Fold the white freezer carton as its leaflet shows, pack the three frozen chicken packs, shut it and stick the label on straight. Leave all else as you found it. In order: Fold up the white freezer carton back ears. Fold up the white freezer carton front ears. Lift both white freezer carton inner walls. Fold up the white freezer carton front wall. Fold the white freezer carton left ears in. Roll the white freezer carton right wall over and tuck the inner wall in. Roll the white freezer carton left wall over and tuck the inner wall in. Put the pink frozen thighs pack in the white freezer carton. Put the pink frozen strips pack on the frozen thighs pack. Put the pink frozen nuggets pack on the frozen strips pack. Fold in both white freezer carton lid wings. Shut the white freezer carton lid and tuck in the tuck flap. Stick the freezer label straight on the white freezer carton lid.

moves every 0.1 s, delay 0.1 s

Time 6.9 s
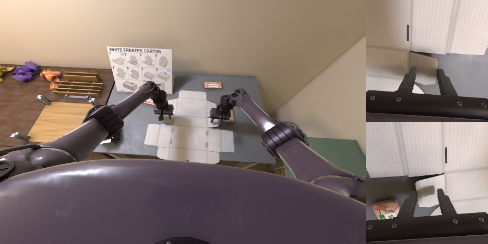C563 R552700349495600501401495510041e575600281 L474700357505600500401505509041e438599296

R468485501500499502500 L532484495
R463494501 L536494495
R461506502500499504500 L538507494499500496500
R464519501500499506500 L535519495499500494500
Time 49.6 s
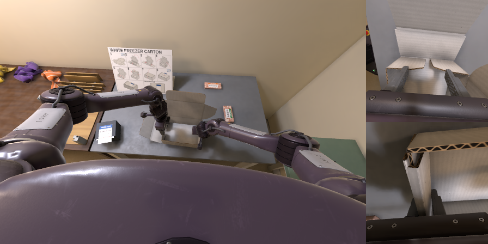C563 R529706335505593536401501513014e585602276 L472691335500600501513499599072e417583303

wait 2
L499511498499500500490
R503501501
R505503502 L499510498
R507505503501500498500
R508508503
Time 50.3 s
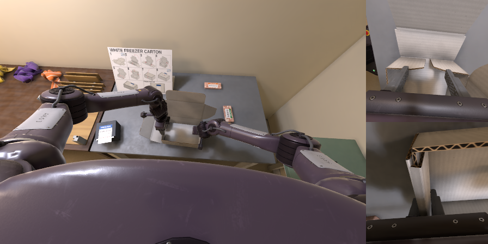C563 R529706335504593536401500512014e585602276 L472691335500600501513499599073e417583303

R508509501
R508511499
R509513498
R509515498
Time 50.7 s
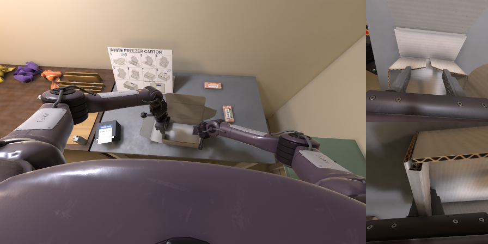C563 R530708336505593537401500512013e585603276 L472691336500600501513499599062e418583303

R510517497501501498486
R510517497
hold
hold
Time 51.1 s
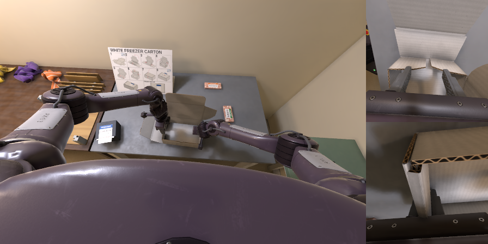C563 R530708336504593536401500512013e585603276 L473692336501600501513499599062e418584304

hold
hold
R508517498502499498504
hold
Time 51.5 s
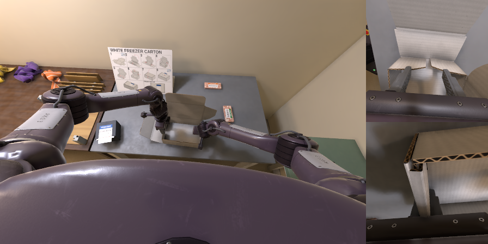C563 R530708336505593536401500514009e585603276 L472692336500600501513499599062e418584304

R508519497
R509520497
hold
R509520497502499498495
R508519497502499498487
hold
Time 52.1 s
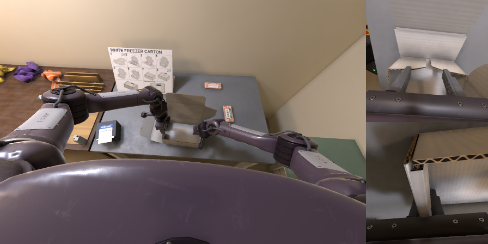C563 R530709336505594535401501513013e584603276 L473691336501600501513499599062e418584304

hold
hold
hold
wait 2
R508515499 L499497496
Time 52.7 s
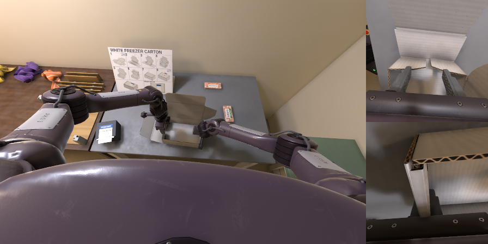C563 R530709336505594534401500513009e584603276 L473692336501600501512499599062e418584304

R507512501 L497486494499499500493
R506508502 L491477496499492499500
R505505503 L483473496499483499500
R505504503 L473474497498473498500
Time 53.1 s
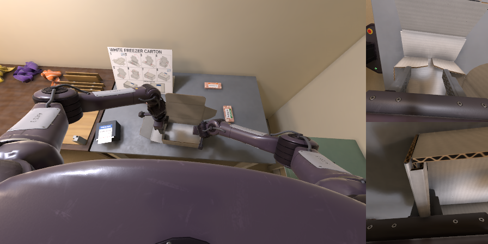C563 R530708335505594534401501513009e585603275 L470686333501600499507500600062e413581302

L464477499496466497500
L459485502496463497500e470488482
L457493506496462497500
L457498509496463497500
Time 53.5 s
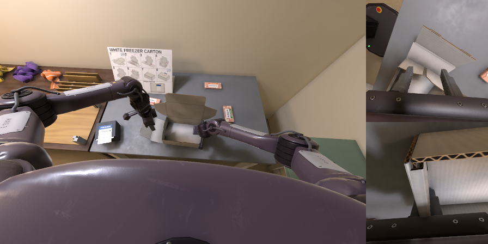C563 R530708335505594534401501513009e585603274 L455676333506600497461505592055e399576294

L457502510496463497500
L459506511496462497500
L461511510496463497500
L468521507497466497500
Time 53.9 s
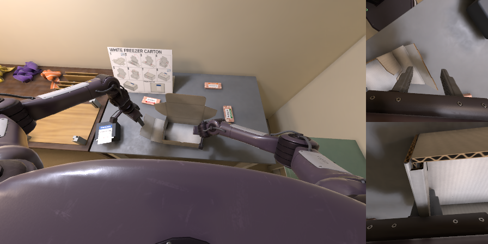C563 R531708335505594534401501513009e585603274 L436677338513599496417513555055e391575286

L477531504497470497500
L491536501498481497500
L504533499499492497500
L519518497499498496500
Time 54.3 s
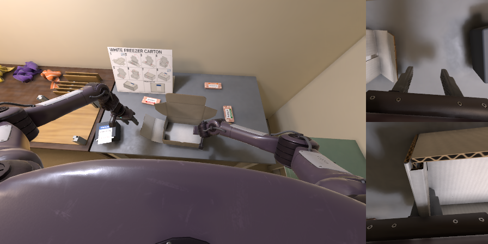C563 R531708335505594534401501513009e585603274 L426689340519598498403519514055e392580283

L530501496500500496500e506503505
L535489496500500496500
L536485495500500495500
L539487494499500493500
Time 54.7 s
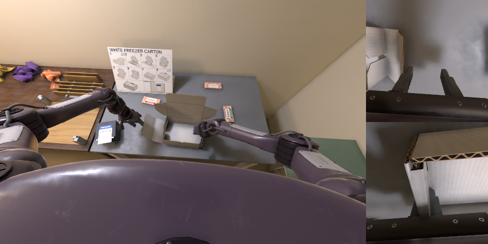C563 R531708335505594534401501513009e585603274 L436692339525597497404526512055e394582285

L543492493499500493500
L548495492499501495500
R502504501 L546497493
L542503494
